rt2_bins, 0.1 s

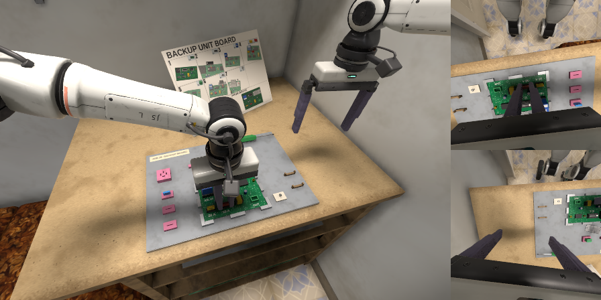R 542 -293 160, 0 0 -100, 0 100 0, 128. L 396 -22 45, 0 0 -100, -20 98 0, 18. Base. Head -4 46. Camera 151 -6 494, 69 -5 -72, -7 -100 0

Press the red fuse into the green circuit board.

0 134 122 128 128 128 128 0 128 128 132 128 128 128 189 128 128 128 128 128
